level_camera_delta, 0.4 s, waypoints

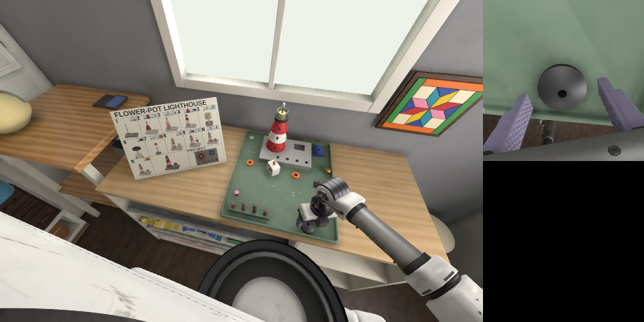R 248 656 241, 1 100 -1, 99 -1 12, 72. Base. Camera 695, 0 78 63, 100 0 0

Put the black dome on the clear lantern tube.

R499517500500500500500
